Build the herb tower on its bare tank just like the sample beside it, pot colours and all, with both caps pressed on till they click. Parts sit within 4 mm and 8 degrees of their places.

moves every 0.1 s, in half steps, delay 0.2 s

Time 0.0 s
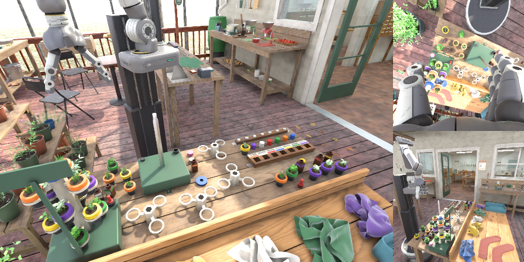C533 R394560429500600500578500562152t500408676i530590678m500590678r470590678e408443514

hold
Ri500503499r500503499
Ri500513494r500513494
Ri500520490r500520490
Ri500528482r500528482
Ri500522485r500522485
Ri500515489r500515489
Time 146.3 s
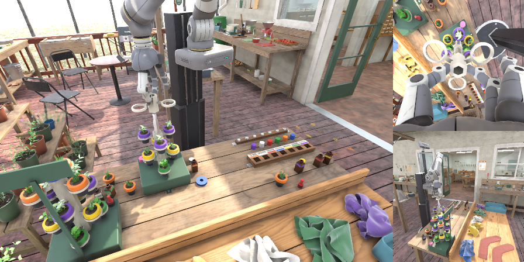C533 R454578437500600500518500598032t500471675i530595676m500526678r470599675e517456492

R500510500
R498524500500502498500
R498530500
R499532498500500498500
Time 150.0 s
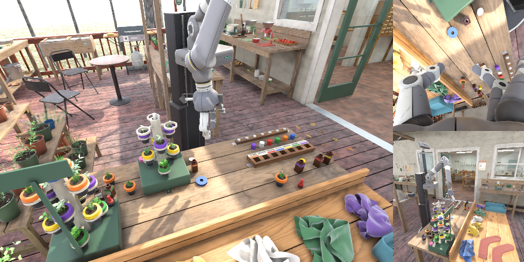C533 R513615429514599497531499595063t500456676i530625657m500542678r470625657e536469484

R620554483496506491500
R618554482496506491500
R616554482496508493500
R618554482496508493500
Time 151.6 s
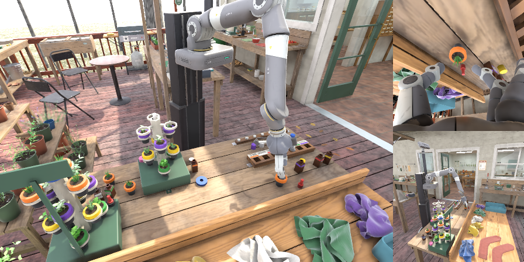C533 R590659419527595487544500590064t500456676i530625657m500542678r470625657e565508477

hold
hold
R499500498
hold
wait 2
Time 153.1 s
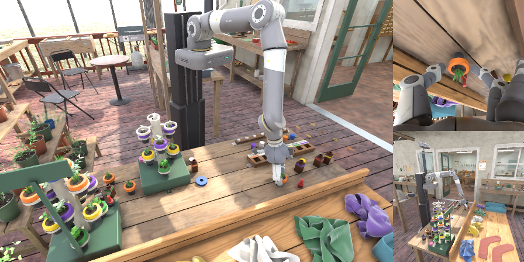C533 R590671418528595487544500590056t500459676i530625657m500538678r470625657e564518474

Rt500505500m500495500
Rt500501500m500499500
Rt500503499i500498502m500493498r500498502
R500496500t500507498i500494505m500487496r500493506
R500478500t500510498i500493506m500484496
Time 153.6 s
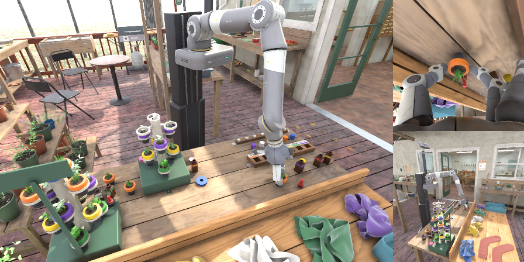C533 R590671418528595487544500590048t500464676i530625657m500534679r470625657e564518474

R498454501500502500500i500492506r500493506
R489436501500506500500t500510498i500492506r500492506
R474428504500512500500i500492506r500492506
R449424508500524500500i500492505r500492506
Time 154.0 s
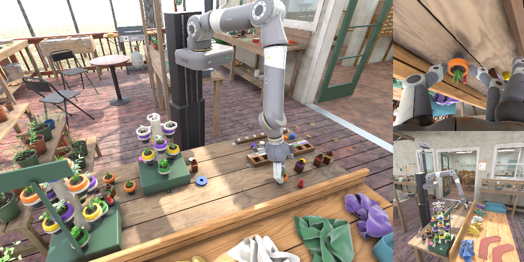C533 R590666418528595486545500589045t500464676i530618662m500532678r470618662e564514475

R420424513500538500500i500492505r500492505
R403428515500546500500i500492505
R397432515502550500500i500492505r500497502
R395434517502550500500i500492505r500496502
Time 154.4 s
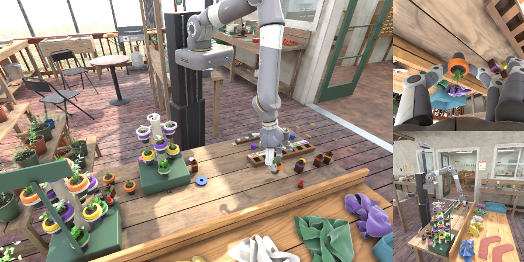C533 R579650420525595481561500579045t500464676i530608669m500533678r470609669e559496478

R395436517502550500500i500492504r500496502
R392436518502552500500r500497501
R393438516500552502500r500497501
R393438516500552502500i500498501r500496502
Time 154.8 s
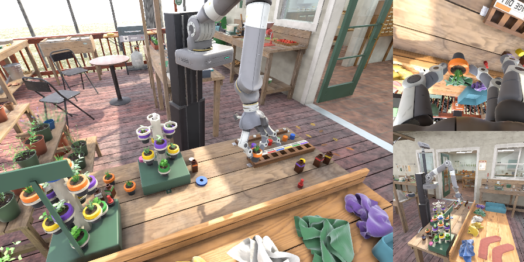C533 R555634423516595473586499550045t500464676i530599675m500533678r470603673e550479483

R397440515502550500500r500495502
R415450511502542500500r500495502
R432462508500534502500e460468521
R444470509501528502500e510484527
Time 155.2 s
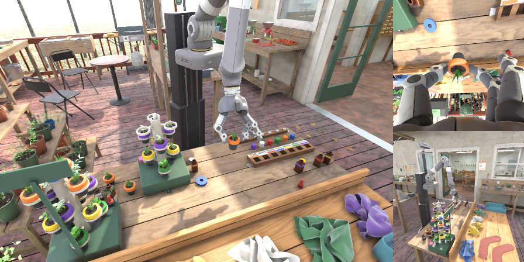C533 R531620426505595469599499513045t500464676i530595676m500533678r470599675e536465488

R444468511502528500500e533490531
R423456511500538500500
R404446513500546500500
R398442513501550502500
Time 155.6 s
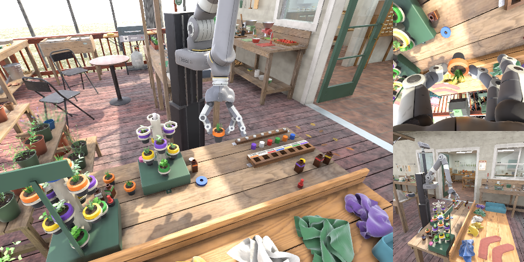C533 R517612428497595469599500489045t500464676i530595676m500533678r470595676e533459494

R396442513501552502500
R396442513500554502500
R396446511500552502500
R407462509501544502500
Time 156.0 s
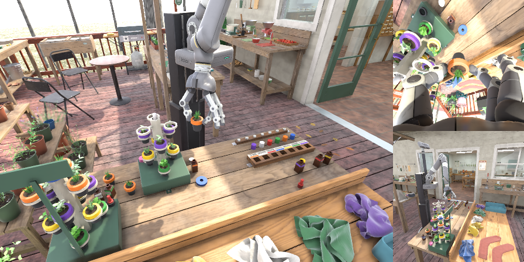C533 R494599431486595473588499453045t500464676i530595676m500533678r470595676e540457502

R424480508501536502500
R450504504500526502500
R473522501500514500500
R487518501502506500500
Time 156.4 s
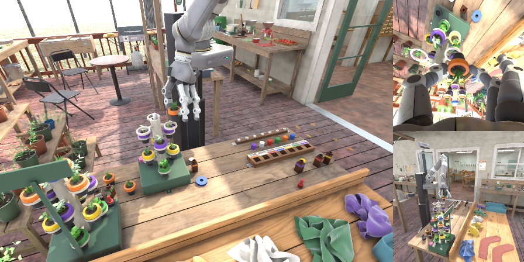C533 R474590433478595479567500426045t500464676i530595676m500533678r470595676e544461500

R496506501
hold
hold
hold
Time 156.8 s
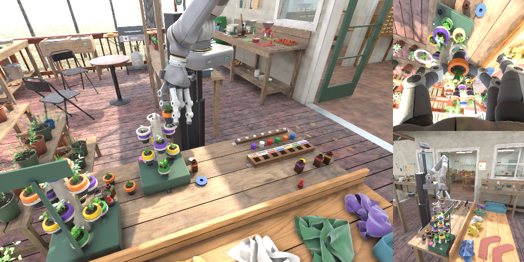C533 R470593433476595481562500422045t500464676i530595676m500533678r470595676e544464495

hold
R502516500
R501532502e485504484
R500538502
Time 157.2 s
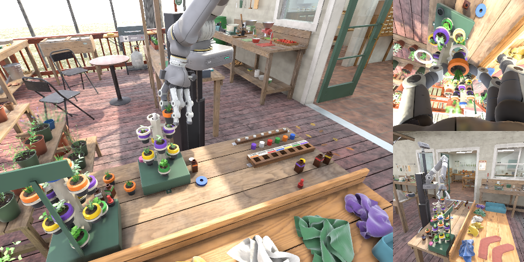C533 R470593434476595481562500422045t500464676i530595676m500533678r470595676e544464495

R500536500
R500532500
R502526500t500508498m500489497r500499500
R500516500t500503499m500496499r500499500
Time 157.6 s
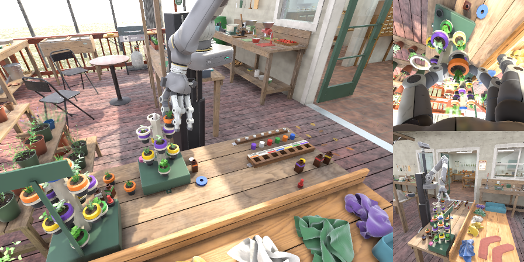C533 R470601434476595481562500422045t500464676i530595676m500533678r470595676e542466491

R500508502t500499500m500501500r500501500
Rt500498500m500502500r500501500
Rt500496500m500503500
Rt500495500m500504500
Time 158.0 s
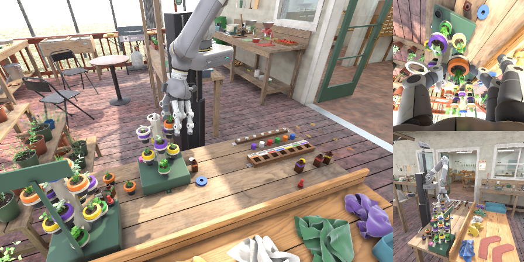C533 R470605434476595481562500422047t500464676i530595676m500534678r470595676e540467488

Rt500492500i500514492m500507500r500514492
Rt500494500i500519489r500517491
Ri500523485r500517490
Ri500517488r500515489
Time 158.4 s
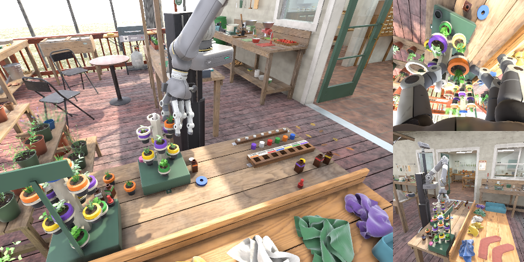C533 R470605434476595481562500422056t500459676i530597675m500538678r470598675e540467488

R500488500t500508500i500513490m500492500r500514489
R500464500t500512500m500488500
R502446500t500512500i500503497m500488500
R506440500500502500500t500512500m500488500r500501499
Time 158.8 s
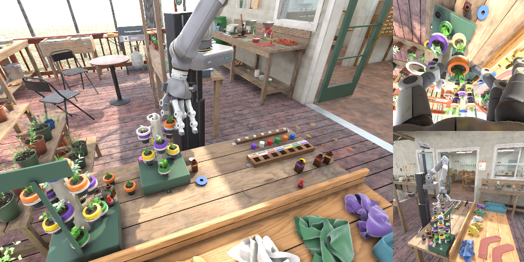C533 R470604434476595481562500422061t500456676i530621660m500541678r470619661e540467489

R521450497500508498500t500501500m500499500
R549472496503520495500t500504499i500498502m500494499r500498501
R578496493506530491500t500505500i500501500m500496500r500500499
R604518489509538488500t500505500r500501499e565540506
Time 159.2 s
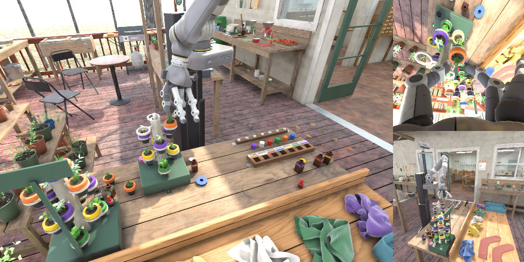C533 R472592434477595481560499420035t500469676i530624657m500527678r470625657e546463497

R619536487508544484500t500504500e552542499
R621546485507546481500i500499500m500497500r500501500e537538493
R619550485506546477500t500505499i500497503m500491498r500496504
R620552483504546474500t500501500i500500499m500498500r500499501
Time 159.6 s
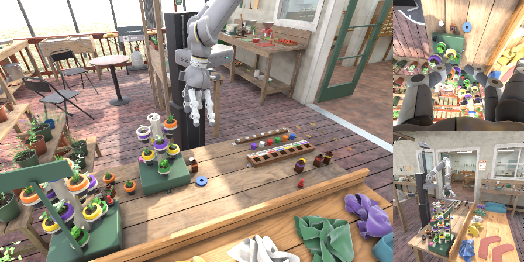C533 R494595432482598493536500407028t500473676i530625657m500524678r470625656e559471500

R618554482502546474500t500501500i500501499m500502500
R616556480499544471500
R616558480495544470500i500504496
R615558479493544471500i500505496
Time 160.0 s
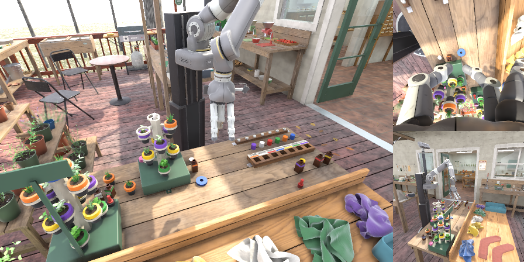C533 R521607429497600500500500400022t500475675i530622659m500520677r470624658e564478497

R614558481490544473500
R616558480488544472500
R616558480486544474500i500501499
R615560479486544476500
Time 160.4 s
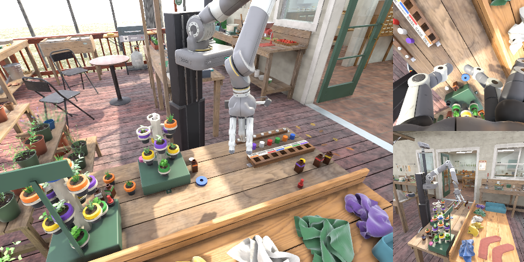C533 R548620425516598494467500406025t500475675i530624658m500523678r470624657e565482494

R610560482485542478500e509524490
R603554483484540482500e498518483
R597550483485540486500e507526487
R599556484485540488500e546552514
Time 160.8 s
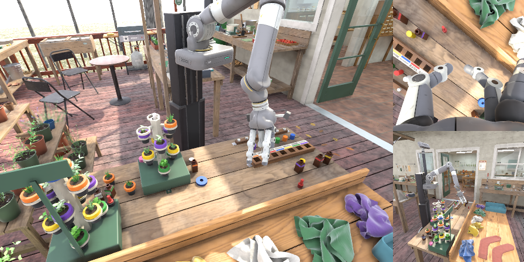C533 R574633421529593478439500421025t500475675i530625657m500523678r470624657e568488492

R607562486484540490500e580580543
R604566487485538492500e580592549
R590568486487534493500e565594543
R558564490491524496500e547584533
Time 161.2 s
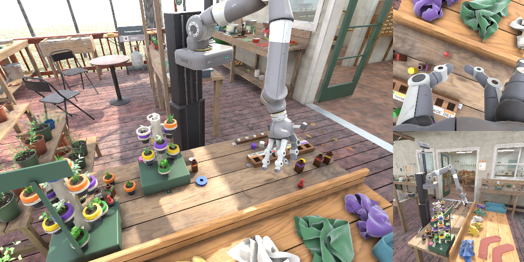C533 R597646417528587460418500443025t500475675i530625657m500523678r470624657e576499494

R532556496494514499500e534570527
R513534497496508499500e519544515
hold
hold
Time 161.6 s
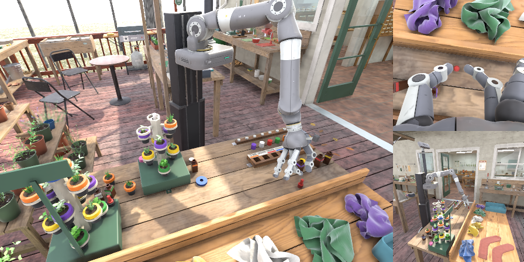C533 R611660415523584450409500459025t500475675i530625657m500523678r470624657e586517500

hold
hold
hold
hold
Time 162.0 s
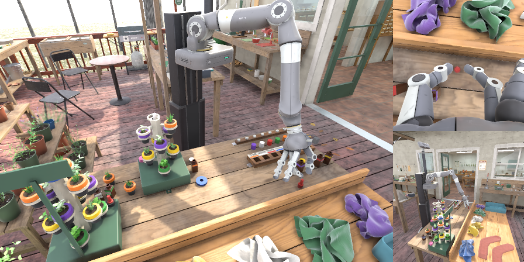C533 R612661415522583449408500460025t500475675i530625657m500523678r470624657e587519501

R500524502
R500546502
R500552500
R500542498t500503500m500497500e500538494
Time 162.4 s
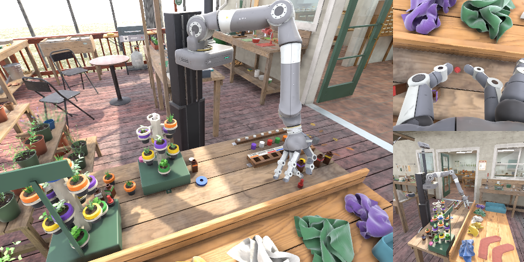C533 R612663415522583449408500460025t500475675i530625657m500523678r470624657e588521501

R500528500t500504500m500496500e499526496
R500514502e499514496
R500506500t500504500m500496500
R498504500t500504500m500496500
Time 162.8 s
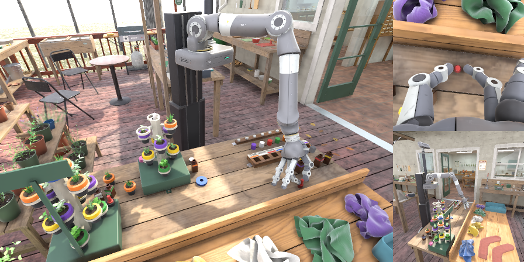C533 R612672415522583449408500460021t500477675i530625657m500521678r470624657e588530500

Rm500496500
Rt500504500m500496500
Rt500504500m500496500
Rm500499500
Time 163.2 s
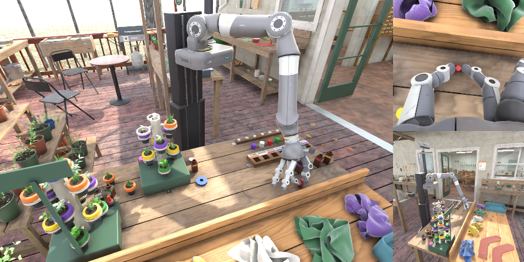C533 R612674415522583449408500460013t500481675i530625657m500517678r470624657e588531499

R500496500t500502499i500498502m500495498r500499501
R500476500t500506497i500495505m500488495r500494505
R498452501t500509496i500493506m500482492r500493506
R486440505500504500500i500492507r500492506
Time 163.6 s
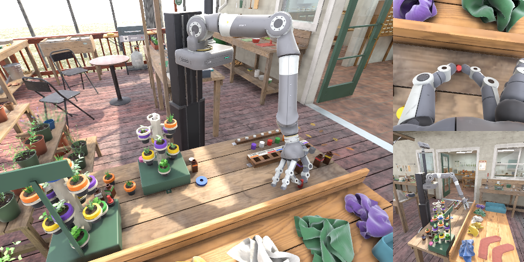C533 R612673415522583449408500460009t500483676i530625657m500516678r470624657e588530499

R466440512500508500500t500510496i500492506r500492506
R432450524500516500500i500492506r500492506
R400462535500524500500i500492506r500492505e510458535
R386474541500528500500i500492505r500492505e510470533
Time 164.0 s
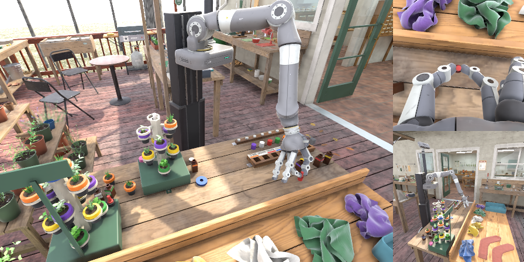C533 R608661416521583448407500463007t500483675i530616664m500514677r470615664e587518501

R380480542500528502500i500494504r500492505e499468514
R376484541500530502500i500497502r500492505
R376486541500530500500i500496502r500492505
R376488541500530500500i500497501r500494503
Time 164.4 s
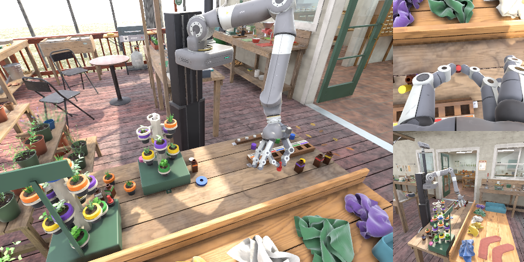C533 R584654425510583445402500482007t500483675i530606671m500514677r470606671e588509506

R378488541500530502500e481480479
R378488543501530502500i500497502e478484474
R376488541502530500500i500494503r500498501e470484462
R378488541500530500500e461486451
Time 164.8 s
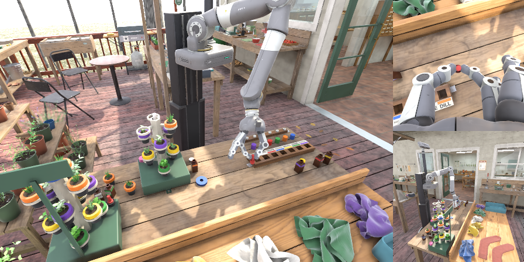C533 R556651434498583444400501505007t500483675i530603673m500514677r470598675e584504503

R378490541500530502500i500498501r500497501
R381490540501528502500i500498501e451490442
R383488540502528500500e438492435
R381490540500530500500e441498440
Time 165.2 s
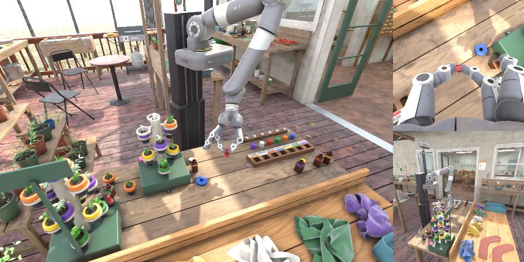C533 R527648443485583446404500528007t500483675i530598675m500514677r470596676e577501493

R378490541500530500500e440508442
R378490543500530500500e436514443
R378494541500530502500
R383502539501528502500
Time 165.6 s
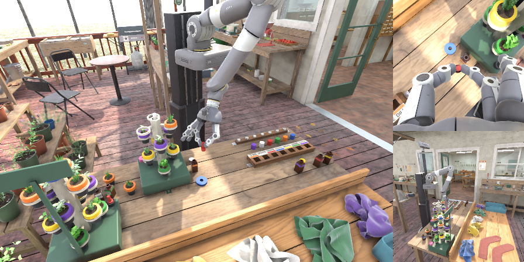C533 R500646452473583451413500549007t500483675i530596676m500514677r470594676e563500479

R394512535502524500500
R426526525500518500500
R460534513500510500500e447538466
R484524506e462520478
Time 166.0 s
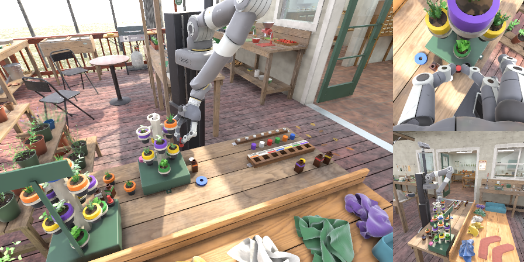C533 R474646461463583458425500566007t500483675i530596676m500514677r470594676e546505466

R495508503500502500500
hold
hold
hold
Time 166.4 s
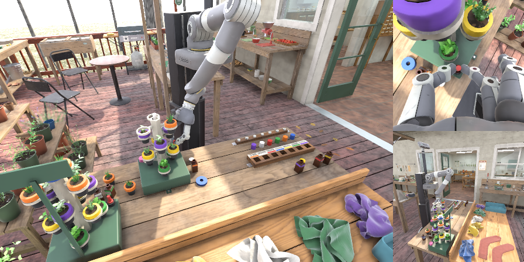C533 R468651463461583460428500570007t500484675i530596676m500514677r470594676e538510460

hold
R500500500
hold
hold
hold
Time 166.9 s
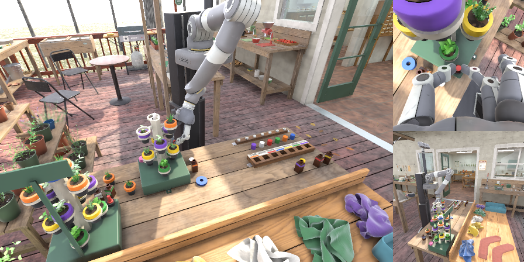C533 R468651463461583460428500570007t500484675i530596676m500514677r470594676e538510460

R500510500501500502500e502508499
R502518499505500505500e502512499
R502516500e495508497
R500510500e483504494
R500508500e479502493
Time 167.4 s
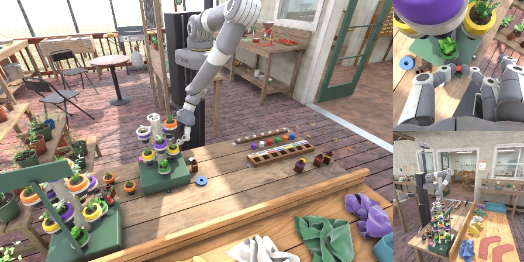C533 R469653462460583461428498569007t500484675i530596676m500514677r470594676e538512460

R500506500e481500493
Re486502497
hold
hold
